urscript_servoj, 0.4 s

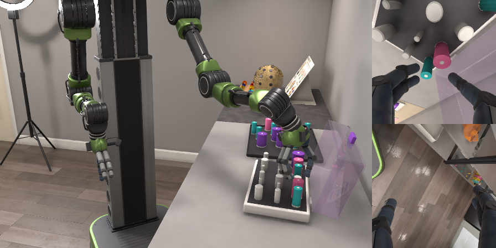R joints 0 -28 125 0 -108 0, 335 -220 32, 49 0 -87, 87 0 49, 126, tips 0 -75 146, 12 74 147, -12 74 147. L joints 2 39 59 -35 -76 -92, 772 294 132, 31 -8 -95, 15 99 -3, 48, tips 0 33 145, 12 -32 147, -12 -32 147. Torso joints 622. Base. Camera 1506 -440 636, -85 40 -33, 43 90 0
servoj([-0.0033, -0.4832, 2.1856, 0.0052, -1.8808, 0.0067]) # right
rq_move(0) # right
set_thumb([0.000, -0.075, 0.146]) # right
set_index([0.012, 0.074, 0.147]) # right
set_middle([-0.012, 0.074, 0.147]) # right
servoj([0.0355, 0.6843, 1.0265, -0.6181, -1.3204, -1.5977]) # left
rq_move(158) # left
set_thumb([0.000, 0.033, 0.145]) # left
set_index([0.012, -0.032, 0.147]) # left
set_middle([-0.012, -0.032, 0.147]) # left
set_torso([0.622])
set_base([0.000, 0.000, 0.0000])

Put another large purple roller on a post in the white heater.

servoj([-0.0033, -0.4821, 2.1845, 0.0051, -1.8811, 0.0067]) # right
servoj([0.1287, 0.4081, 1.4997, -0.6165, -1.5204, -1.7003]) # left
rq_move(154) # left
set_thumb([0.000, 0.034, 0.146]) # left
set_index([0.012, -0.033, 0.147]) # left
set_middle([-0.012, -0.033, 0.146]) # left
set_base([0.000, 0.000, -0.0005])
